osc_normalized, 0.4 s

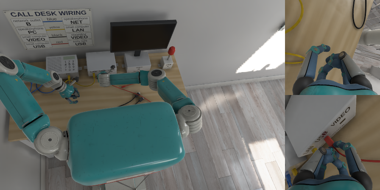R 526 36 42, 59 0 -81, -81 0 -59, 0, tips 0 13 105, 12 0 124, 0 -15 78, -5 0 123. L 369 205 88, -17 -47 -86, -29 -81 50, 0, tips 0 -13 105, 17 0 123, 0 16 78, -17 0 123. Base. Camera -165 91 1196, 40 -22 -89, -21 -97 15

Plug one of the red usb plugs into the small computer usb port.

[0.042, -0.009, 0.004, 0.000, 0.000, 0.000, 1.00, 0.000, 0.003, 0.009, 0.020, 0.000, 0.002, 0.000, 0.000, 0.000, 0.000, 0.000, 0.000, 0.000, 0.000, 0.000, 0.000, 0.000, 0.000, 1.00, 0.000, 0.000, 0.000, 0.000, 0.000, 0.000, 0.000, 0.000, 0.000, 0.000, 0.000, 0.000, 0.000, 0.000, 0.000]
